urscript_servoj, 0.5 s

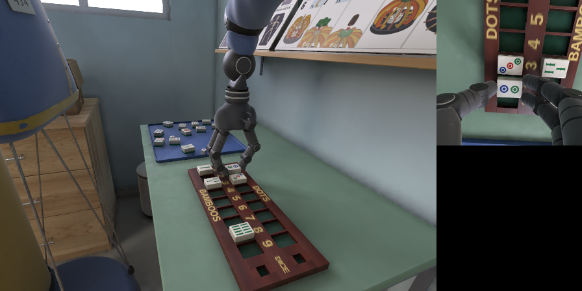R joints 101 35 -116 124 -69 -4 -9, 598 -143 847, 1 0 -100, -100 -8 -1, 36, tips 0 -29 176, 15 29 178, -15 29 178. Torso joints 689. Camera 406 -655 1141, 25 88 -40, 96 -26 3
servoj([1.7580, 0.6162, -2.0328, 2.1656, -1.1977, -0.0780, -0.1509])
rq_move(195)
set_thumb([0.000, -0.029, 0.176])
set_index([0.015, 0.029, 0.178])
set_middle([-0.015, 0.029, 0.178])
set_torso([0.689])

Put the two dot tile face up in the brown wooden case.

servoj([1.7451, 0.6143, -2.0360, 2.1570, -1.1922, -0.0877, -0.1581])
rq_move(219)
set_thumb([0.000, -0.024, 0.175])
set_index([0.015, 0.025, 0.177])
set_middle([-0.015, 0.025, 0.177])
